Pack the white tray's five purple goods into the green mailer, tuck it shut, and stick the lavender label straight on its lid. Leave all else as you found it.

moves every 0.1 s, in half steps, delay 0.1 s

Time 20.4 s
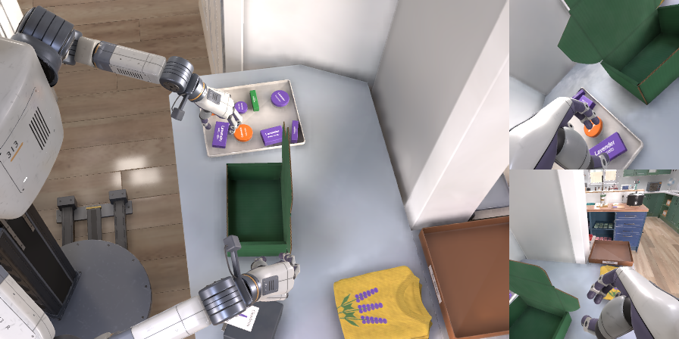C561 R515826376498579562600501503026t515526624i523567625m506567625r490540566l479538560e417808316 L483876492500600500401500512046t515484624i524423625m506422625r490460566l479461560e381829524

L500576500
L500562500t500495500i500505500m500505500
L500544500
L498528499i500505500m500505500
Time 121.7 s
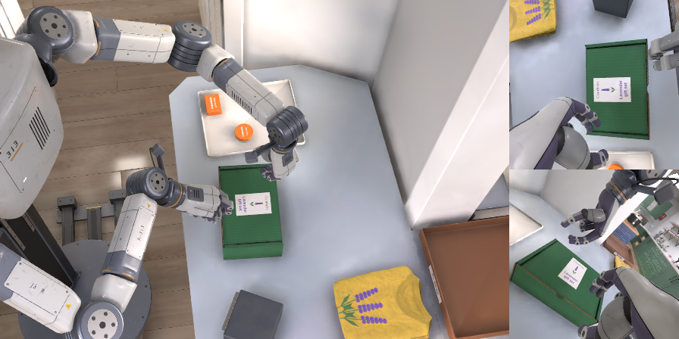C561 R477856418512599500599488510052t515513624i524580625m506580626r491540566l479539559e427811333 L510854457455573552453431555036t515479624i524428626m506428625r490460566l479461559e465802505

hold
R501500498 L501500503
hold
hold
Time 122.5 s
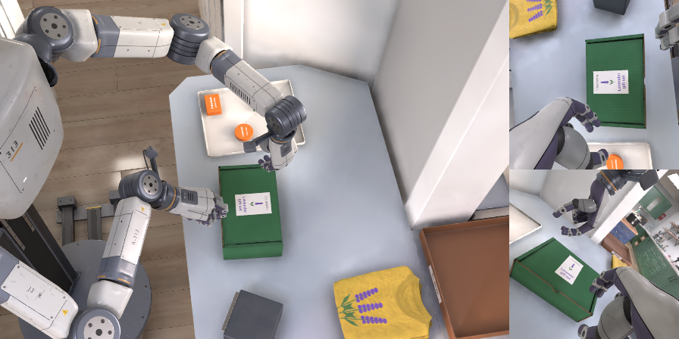C561 R476854416512599500599488510052t515513624i524580625m506580626r491540566l479539559e427810332 L510852459455572552453431555035t515479624i524428626m506428625r490460566l479461559e465801506

hold
hold
hold
hold
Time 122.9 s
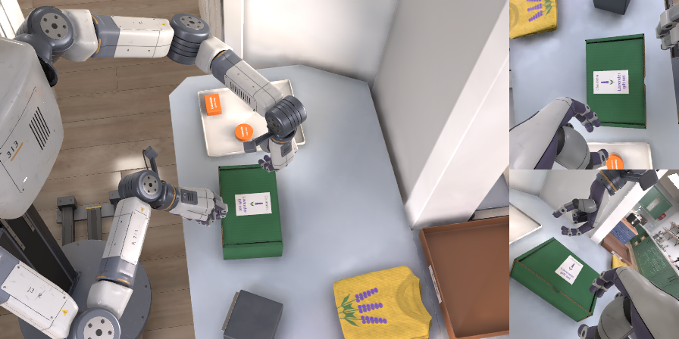C561 R476854416512599500599488510052t515513624i524580625m506580626r491540566l479539559e427810332 L510852459455572552453431555035t515479624i524428626m506428625r490460566l479461559e465801506

hold
hold
hold
hold
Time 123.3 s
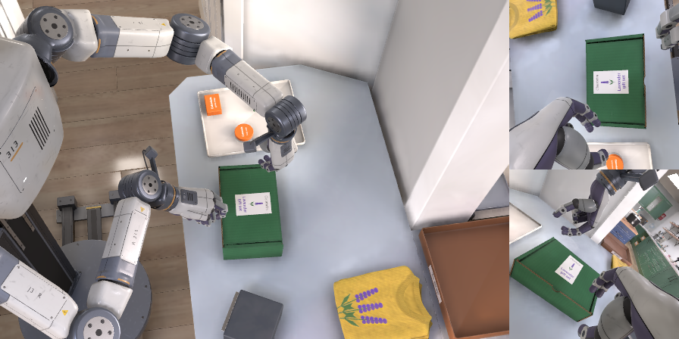C561 R476854416512599500599488510052t515513624i524580625m506580626r491540566l479539559e427810332 L510852459455572552453431555035t515479624i524428626m506428625r490460566l479461559e465801506

done
